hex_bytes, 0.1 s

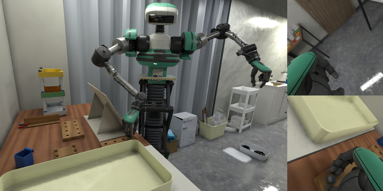R -48 436 807, 0 100 -2, -48 -2 -88, 25, tips 15 26 124, 24 66 125, 6 67 125, -10 40 66, -21 39 59. L 649 135 867, -1 100 0, -42 0 91, 11, tips 15 -28 124, 16 -65 125, 6 -43 74, -10 -41 66, -21 -39 60. Base. Camera 479, 1 25 97, 100 -4 0

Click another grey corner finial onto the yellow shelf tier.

800800800800800800D1380180C8008007EE8008007EF800800800800800800800800800800800800800E0B800800800800800800800800800800800800800800800800800800
